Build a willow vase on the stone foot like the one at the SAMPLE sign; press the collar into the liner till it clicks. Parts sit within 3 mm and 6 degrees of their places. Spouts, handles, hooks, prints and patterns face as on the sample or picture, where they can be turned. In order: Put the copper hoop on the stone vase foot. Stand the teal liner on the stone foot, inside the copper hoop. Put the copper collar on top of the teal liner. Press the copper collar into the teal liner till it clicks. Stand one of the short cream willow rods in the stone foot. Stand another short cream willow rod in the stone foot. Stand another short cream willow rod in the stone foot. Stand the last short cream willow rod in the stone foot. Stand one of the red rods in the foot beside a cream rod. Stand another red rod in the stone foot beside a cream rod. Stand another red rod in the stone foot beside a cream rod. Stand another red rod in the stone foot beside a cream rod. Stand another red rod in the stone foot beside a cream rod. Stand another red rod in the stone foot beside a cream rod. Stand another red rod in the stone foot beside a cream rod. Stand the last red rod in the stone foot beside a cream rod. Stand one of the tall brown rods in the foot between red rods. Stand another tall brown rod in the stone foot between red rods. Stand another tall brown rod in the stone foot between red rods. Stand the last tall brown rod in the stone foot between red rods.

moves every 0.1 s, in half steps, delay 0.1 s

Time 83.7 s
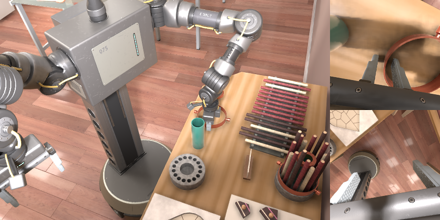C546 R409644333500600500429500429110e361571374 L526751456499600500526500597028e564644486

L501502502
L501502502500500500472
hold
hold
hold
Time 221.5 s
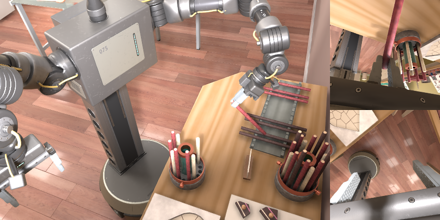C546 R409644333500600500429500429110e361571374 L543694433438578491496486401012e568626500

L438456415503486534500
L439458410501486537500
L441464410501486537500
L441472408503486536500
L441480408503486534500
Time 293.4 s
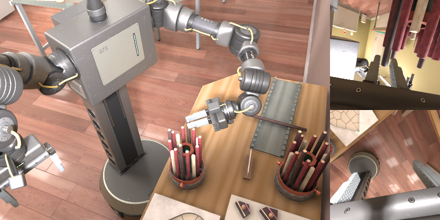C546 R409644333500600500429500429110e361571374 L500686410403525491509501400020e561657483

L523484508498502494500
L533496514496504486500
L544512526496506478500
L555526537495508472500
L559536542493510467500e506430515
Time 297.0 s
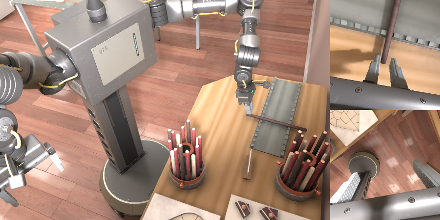C546 R409644333500600500429500429110e361571374 L573742467522597489455500411020e572639522

L501530502e500524500
L501522502e497518497
L500514500
hold
L498504501
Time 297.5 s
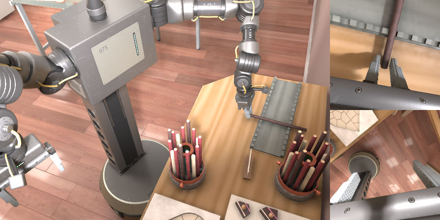C546 R409644333500600500429500429110e361570374 L573749467522597489455500411020e572646522

L500500500500500500479
L500500500
hold
hold
hold
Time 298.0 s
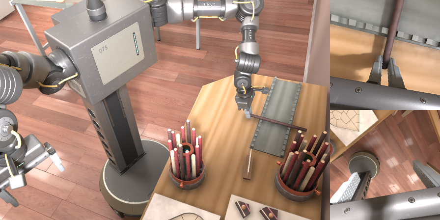C546 R409644333500600500429500429110e361570374 L573750467522597489455500411012e572646522

hold
L500480500
L498460499
L492448492502498506500
L485444481503496512500
L472434464504492522500
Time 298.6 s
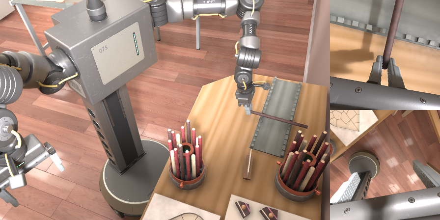C546 R409644333500600500429500429110e361570374 L572741465519598490456499410012e572642523

L458424451504490530500
L452420444503488534500
L452420442503488536500e491454459
L454420442503486536500
L454420442503486536500
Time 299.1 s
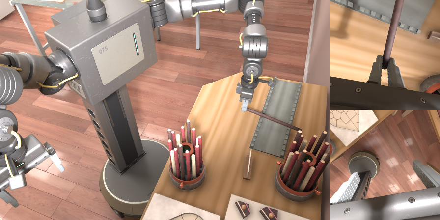C546 R409644333500600500429500429110e361571374 L561721452491599493467491406012e571631515

L454422442503488536500
L454424442503488536500
L456424441503488536500
L456426441503488536500e483470453
L456430441503486536500e481470451
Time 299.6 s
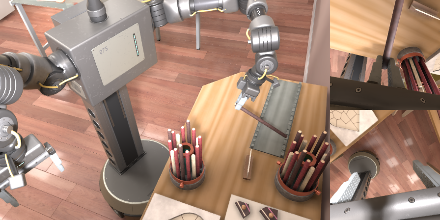C546 R409644333500600500429500429110e361571375 L548700436460591494483485403012e568624503

L455434439503486534500
L455440439503488534500
L455442437503488536500
L456448435503488536500
L456452435503488536500
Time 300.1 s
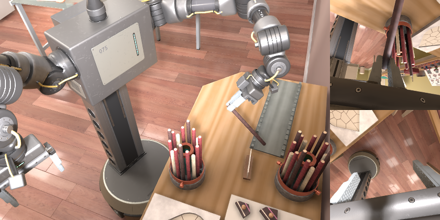C546 R409644333500600500429500429110e361571374 L536683420433574490499486401012e563621490

L454456436503486536500
L455464437503486536500
L455470439503486534500
L457476439503486534500
L458482443503486536500
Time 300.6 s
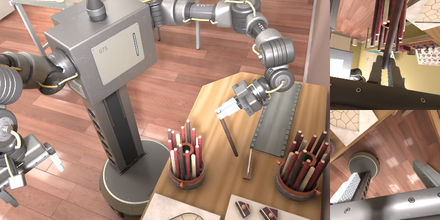C546 R409644333500600500429500429110e361571374 L524673403414549483515492401012e559628477

L458490449503488534500
L461496461501490529500
L462500473500492523500
L466506488499494513500
L467510500500496506500
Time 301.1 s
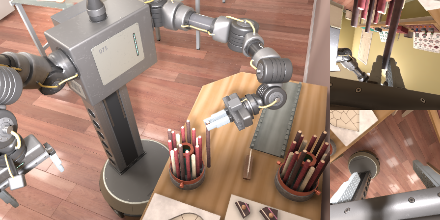C546 R409644332500600500429500429110e361571374 L513671392406526476525500403012e556644472

L472510505
L479508506
L489504505
hold
hold
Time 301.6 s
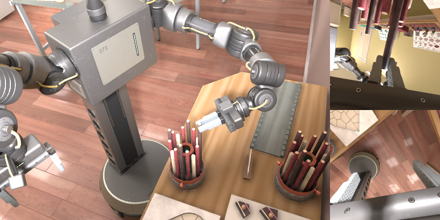C546 R409644333500600500429500429110e361571374 L508674393406524475526500404012e557653475

L500498500
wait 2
L498512501
L498524501
L498528501
L500526500502500499500
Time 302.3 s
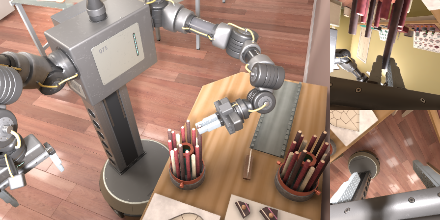C546 R409644333500600500429500429110e361571374 L507676393406524475526500403012e557654474

L500522500
L500516500
L501516502
L501516502
L500520500
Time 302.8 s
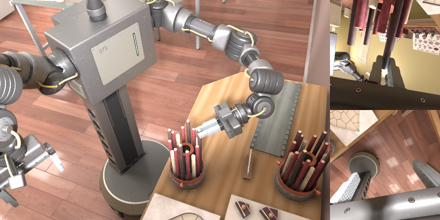C546 R409644333500600500429500429110e361571374 L507682393406525475526501403012e556656474

L500522500
L500524500
L500520500
L500516500
L500510500
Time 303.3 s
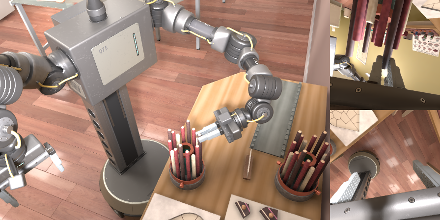C546 R409644333500600500429500429110e361571374 L507687393406525475526501403012e555658474

hold
L501502502
hold
hold
hold
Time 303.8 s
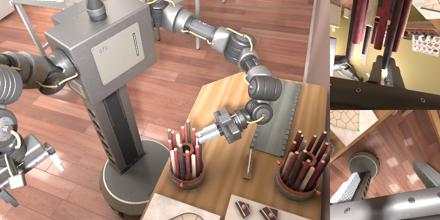C546 R409644333500600500429500429110e361571374 L508688393406525475526500403012e555659473

L500500500500500500510
L500500500500500500508
hold
hold
L504490501
L514474505
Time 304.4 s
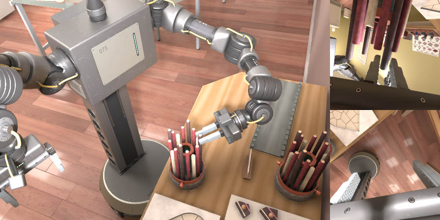C546 R409644333500600500429500429110e361571374 L508689393406524475526500403020e555659473

L524468514500500500540
L531474525500500500540
L542484543500500500540
L558488565500500500540
L565488574500500500537
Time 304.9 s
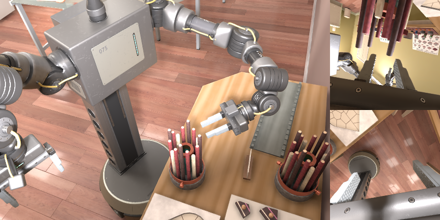C546 R409644332500600500429500429110e361571374 L515683398406525475526501403044e559655478

L560488569
L542492551e521474542
L527494532e514478529
L512494515e508484516
L503498505
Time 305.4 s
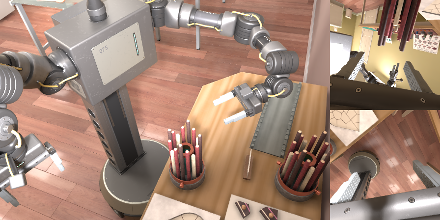C546 R409644333500600500429500429110e361571374 L528680413407525474527500404081e566649492

hold
hold
hold
hold
hold
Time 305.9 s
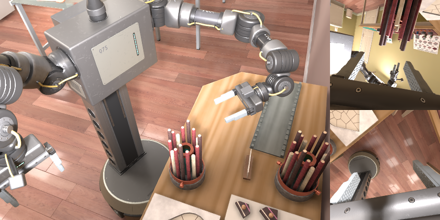C546 R409644333500600500429500429110e361571374 L529680414406525475526501403081e566648492

hold
hold
hold
hold
hold
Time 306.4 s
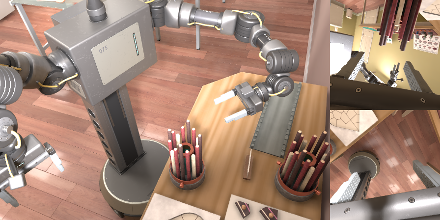C546 R409644333500600500429500429110e361571374 L529680414406525475526501403081e566648492

done
